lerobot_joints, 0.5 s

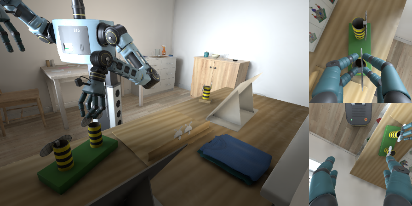R joints 130 1 -114 67 -45 88 147, 474 29 425, 0 0 -100, 0 100 0, 112, tips 19 -66 131, 19 66 131, -19 66 131, -19 -66 131. L joints -12 40 9 137 40 -94 105, 406 300 184, 41 -6 -91, -16 -99 -1, 8, tips 19 12 131, 19 -12 131, -19 -12 131, -19 12 132. Torso joints 741. Base. Camera 862 721 478, -87 -30 -39, -33 94 3
{"right_j1.pos": 130.2, "right_j2.pos": 1.0, "right_j3.pos": -114.4, "right_j4.pos": 67.3, "right_j5.pos": -44.6, "right_j6.pos": 88.1, "right_j7.pos": 146.5, "right_grip.pos": 100, "right_thumb_x.pos": 18.6, "right_thumb_y.pos": -65.9, "right_thumb_z.pos": 131.2, "right_index_x.pos": 18.6, "right_index_y.pos": 65.7, "right_index_z.pos": 131.2, "right_middle_x.pos": -18.6, "right_middle_y.pos": 65.7, "right_middle_z.pos": 131.2, "right_ring_x.pos": -18.6, "right_ring_y.pos": -65.7, "right_ring_z.pos": 131.2, "left_j1.pos": -12.2, "left_j2.pos": 39.8, "left_j3.pos": 8.6, "left_j4.pos": 136.8, "left_j5.pos": 39.8, "left_j6.pos": -94.3, "left_j7.pos": 104.8, "left_grip.pos": 7, "left_thumb_x.pos": 18.6, "left_thumb_y.pos": 11.7, "left_thumb_z.pos": 130.9, "left_index_x.pos": 18.6, "left_index_y.pos": -12.2, "left_index_z.pos": 131.1, "left_middle_x.pos": -18.6, "left_middle_y.pos": -12.1, "left_middle_z.pos": 130.8, "left_ring_x.pos": -18.6, "left_ring_y.pos": 12.2, "left_ring_z.pos": 131.6, "t1.pos": 740.8, "forward.pos": 0.0, "left.pos": 0.0, "turn_left.pos": 0.0}

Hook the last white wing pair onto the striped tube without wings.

{"right_j1.pos": 130.2, "right_j2.pos": 1.0, "right_j3.pos": -114.4, "right_j4.pos": 67.4, "right_j5.pos": -44.5, "right_j6.pos": 88.1, "right_j7.pos": 146.6, "right_grip.pos": 100, "right_thumb_x.pos": 18.6, "right_thumb_y.pos": -65.8, "right_thumb_z.pos": 131.2, "right_index_x.pos": 18.6, "right_index_y.pos": 65.7, "right_index_z.pos": 131.2, "right_middle_x.pos": -18.6, "right_middle_y.pos": 65.7, "right_middle_z.pos": 131.2, "right_ring_x.pos": -18.6, "right_ring_y.pos": -65.7, "right_ring_z.pos": 131.2, "left_j1.pos": -12.3, "left_j2.pos": 38.2, "left_j3.pos": 3.2, "left_j4.pos": 136.2, "left_j5.pos": 35.1, "left_j6.pos": -91.8, "left_j7.pos": 107.0, "left_grip.pos": 7, "left_thumb_x.pos": 18.6, "left_thumb_y.pos": 11.7, "left_thumb_z.pos": 131.0, "left_index_x.pos": 18.6, "left_index_y.pos": -12.5, "left_index_z.pos": 131.2, "left_middle_x.pos": -18.6, "left_middle_y.pos": -9.7, "left_middle_z.pos": 130.3, "left_ring_x.pos": -18.6, "left_ring_y.pos": 9.3, "left_ring_z.pos": 130.1, "t1.pos": 740.8, "forward.pos": -0.2, "left.pos": -0.2, "turn_left.pos": 0.0}
